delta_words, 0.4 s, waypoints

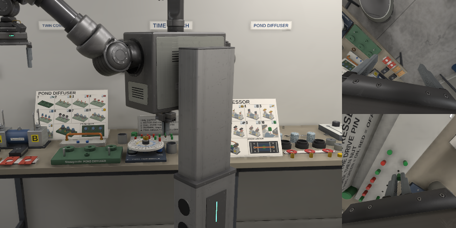R -30 528 1771, 0 100 1, 79 1 -61, 11. L -584 107 1230, 0 100 0, -76 0 -64, 110. Base. Camera 587, 0 23 97, 100 0 0

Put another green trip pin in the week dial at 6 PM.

R left 15 up 64 near 150 ccw 11 close 11 L near 1 B500500500
